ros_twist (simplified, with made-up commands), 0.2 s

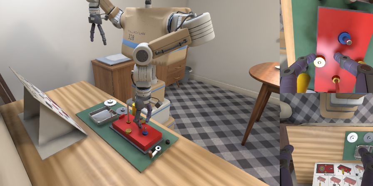R 287 -153 339, 0 0 -100, 0 100 0, 126, tips 0 -74 146, 0 74 147. L 394 349 67, -1 0 -100, 98 17 -1, 35, tips 0 23 146, 0 -28 148. Base. Camera 802 765 522, -60 -65 -47, -73 68 0

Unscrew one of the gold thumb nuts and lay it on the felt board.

right_twist: {linear: {x: 0.001, y: 0.003, z: 0.000}, angular: {x: 0.00, y: 0.00, z: 0.00}}
right_gripper: {position: 0.126}
right_thumb: {thumb_x: 0.000, thumb_y: 0.000, thumb_z: 0.000}
right_index: {index_x: 0.000, index_y: 0.000, index_z: 0.000}
left_twist: {linear: {x: -0.026, y: -0.039, z: -0.003}, angular: {x: 0.00, y: 0.00, z: 0.00}}
left_gripper: {position: 0.018}
left_thumb: {thumb_x: 0.000, thumb_y: 0.000, thumb_z: 0.000}
left_index: {index_x: 0.000, index_y: 0.007, index_z: -0.005}
cmd_vel: {linear: {x: 0.000, y: 0.000}, angular: {z: 0.00}}
